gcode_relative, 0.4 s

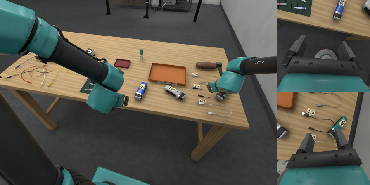R 696 -226 141, 67 -1 -74, 38 -85 36, 64. L 407 243 199, 61 10 -78, 12 -99 -3, 94. Camera 45 23 718, 63 19 -76, 29 -96 0

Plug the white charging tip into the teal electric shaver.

T1 G91 G1 X46.8 Y-38.5 Z-15.1 A3.6 B8.3 C-17.1 S64.0
T2 G91 G1 X23.1 Y-64.5 Z-9.7 A4.0 B5.5 C-13.0 S94.0
